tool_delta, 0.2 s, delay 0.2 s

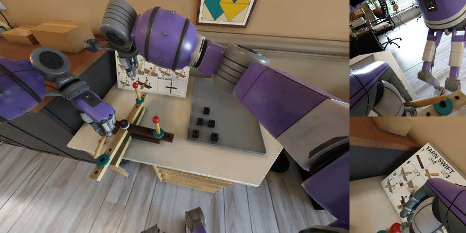R -171 290 429, 0 100 0, -32 0 95, 6, tips 15 37 124, 24 58 125, 6 57 125, -10 40 66. L -229 356 201, -7 97 -21, -95 0 31, 2, tips 15 -34 124, 16 -58 125, 6 -44 63, -10 -42 56. Base. Head -18 53. Camera 499, 0 79 61, 100 0 0

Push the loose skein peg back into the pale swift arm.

R500500500500500500501t500500500m500500501r500500500 L510500483500468503498t501493498i501508498m500500500r500500500 B500500500
